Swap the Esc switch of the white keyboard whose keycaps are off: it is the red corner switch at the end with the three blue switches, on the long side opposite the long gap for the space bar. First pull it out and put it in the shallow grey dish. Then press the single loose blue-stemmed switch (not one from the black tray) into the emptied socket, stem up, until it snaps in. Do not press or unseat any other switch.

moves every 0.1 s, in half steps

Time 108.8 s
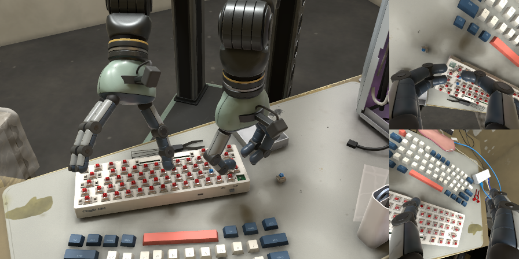C541 R473613361498571429422454457126t500425645i512574647m488574647e473566429 L516629374502600493418498443022t500520630i512481631m488481631e521565402

R471452497 L500498500501616491500t500501500i500501500m500501500
R472458498 L499498502501630491500t500498498i500503498m500503498
R477464499 L499498502501636491500t500498500i500501500m500501500
R486478500 L499498502503636492500t500497498i500504498m500504498
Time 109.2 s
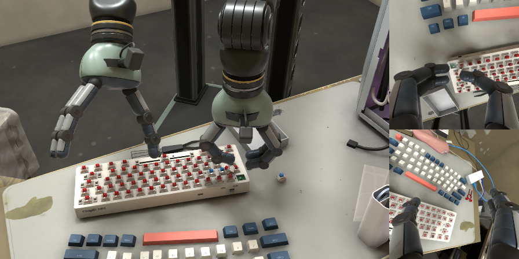C541 R468605361498571429422454457126t500425645i512574647m488574647e469560429 L516629374502600493401503517015t500517629i512485630m488485630e521565403

L500498500502636489500t500499501i500500501m500500501
L500498500502636489500t500497498i500503499m500503499
L500498500502636489500t500500501i500499501m500499501
L500498500503636492500
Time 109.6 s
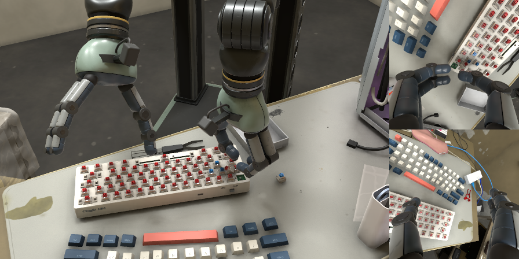C541 R467604361498571429422454457126t500425645i512574647m488574647e469559429 L516629374502600493444507583011t500515628i512487630m488487630e521565403

R500498500 L500498500503636492500
L502498501501636491500
L500498500502636489500
L499500502502636489500
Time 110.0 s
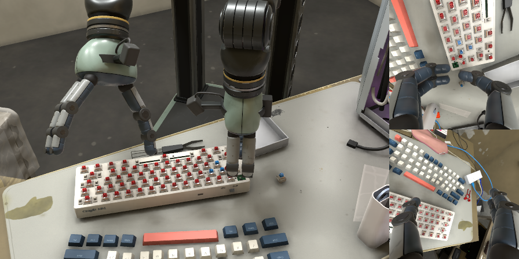C541 R467604361498571429422454457126t500425645i512574647m488574647e469559429 L517629374501600493521506597013t500516629i512486630m488485630e522565403

L499500502502638489500
L499500502501638491500
L500498500501636491500
L500498500504636491500
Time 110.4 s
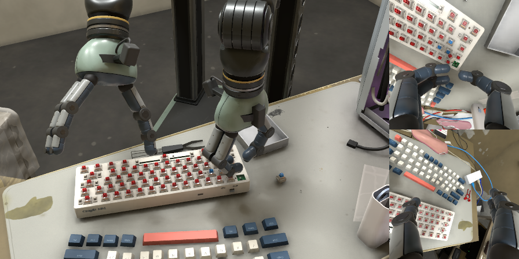C541 R467604361498571429422454457126t500425645i512574647m488574647e469559429 L516629374501600493586502552013t500516629i512486630m488485630e522565403

L500498500502634489500
L500498500501628491500
L499498502502614494500
L493500507505578511500
